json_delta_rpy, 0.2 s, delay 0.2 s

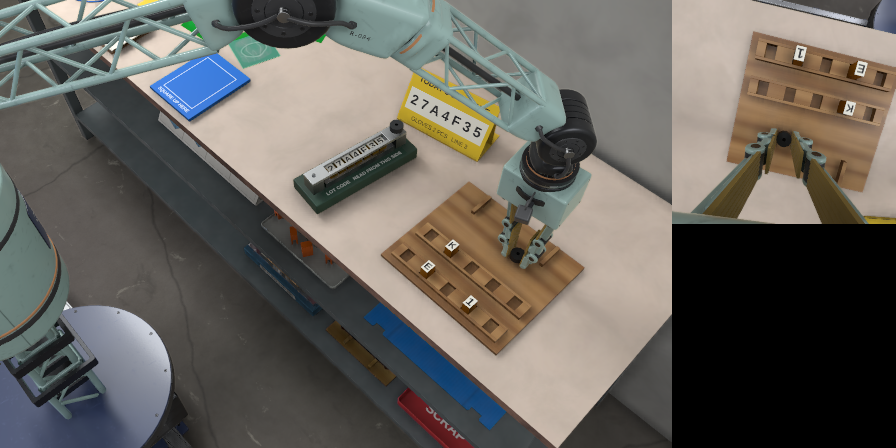R 782 -672 857, 0 0 -100, -11 99 0, 27. Base. Camera 67 -990 1986, 37 44 -82, 74 -67 -3

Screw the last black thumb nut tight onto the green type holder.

{"arm": {"position": {"x": 0.0, "y": 0.0, "z": 5.4}, "grip": 0.11}}
